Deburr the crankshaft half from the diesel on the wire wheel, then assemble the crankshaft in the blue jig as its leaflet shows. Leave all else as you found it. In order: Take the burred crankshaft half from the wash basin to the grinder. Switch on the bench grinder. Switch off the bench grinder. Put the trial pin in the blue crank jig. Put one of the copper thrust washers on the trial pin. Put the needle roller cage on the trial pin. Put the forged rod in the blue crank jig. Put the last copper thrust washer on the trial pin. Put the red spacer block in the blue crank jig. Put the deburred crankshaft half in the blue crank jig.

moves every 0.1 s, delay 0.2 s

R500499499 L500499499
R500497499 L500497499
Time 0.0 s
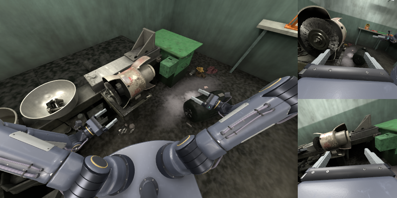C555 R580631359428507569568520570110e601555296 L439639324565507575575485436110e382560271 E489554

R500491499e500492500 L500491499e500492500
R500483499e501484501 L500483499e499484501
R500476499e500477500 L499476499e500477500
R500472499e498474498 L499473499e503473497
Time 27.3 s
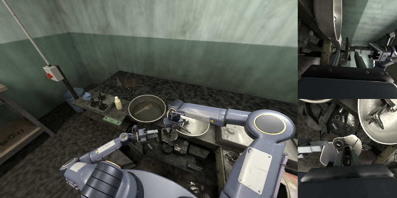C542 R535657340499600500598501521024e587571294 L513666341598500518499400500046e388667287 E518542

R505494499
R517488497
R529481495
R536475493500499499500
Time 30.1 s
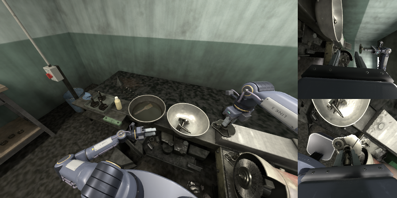C542 R605620328500600500597500526024e605556251 L509663343598505518506400497046e384660289 E518542

L463472518510500516469
L462471519510500517500
L462472519510499517500
L463474519510499517500
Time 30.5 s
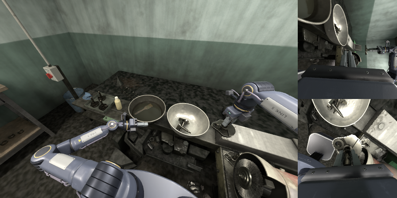C542 R605620328500600500597500526024e605557251 L494650351594528522532407482002e374633291 E518542

L463476518510499517500
L466480517510500517500
L469486515510500517500
L473493513510499517500
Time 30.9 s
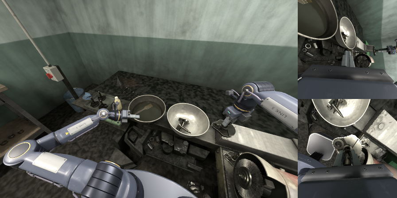C542 R605620328500600500597500526024e605557251 L481640357585544527551419472000e372611287 E518542

L475498512510499517500
L478504510510499517500
L481509509510499517500
L483512508510499517500
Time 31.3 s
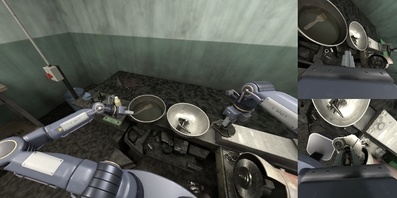C542 R605620328500600500597500526024e605557251 L469636364571561536571441461000e374596283 E518542

L483513508510500517500
L482513508510500517500
L483513508510499518500
L483512508510499517500
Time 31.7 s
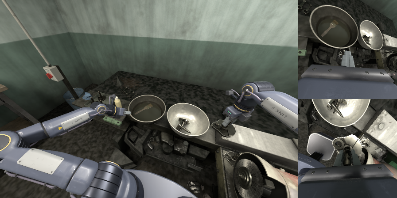C542 R605620328500600500597500526024e605557251 L463640367556570545581463456000e378584282 E518542

L484511507509499516500
L485508506508499513500
L488504504506499510500
hold
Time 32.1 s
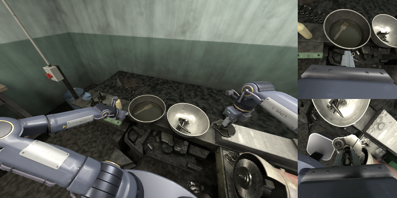C542 R605620328500600500597500526024e605556251 L456646370536574556588493453000e388568283 E518542

L495499500501500501500
hold
hold
hold
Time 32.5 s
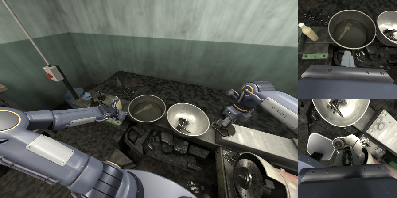C542 R605620328500600500597500526024e605556251 L455646371531574560588500453000e397559285 E518542

hold
hold
L497498500
hold
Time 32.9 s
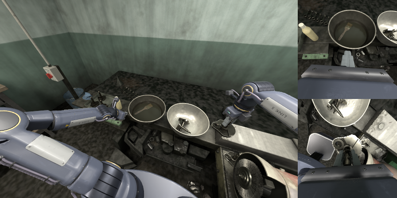C542 R605620328500600500597500526024e605556251 L455646371531574560588500453000e397559285 E518542

hold
hold
E492506
E470523
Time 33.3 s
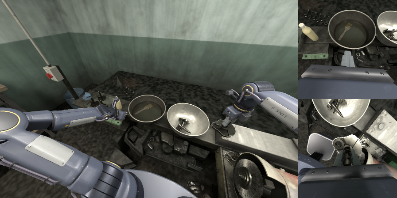C542 R605620328500600500597500526024e605556251 L454646371531574560588500453000e397559284 E518542

E444543
E429555
E437549
hold
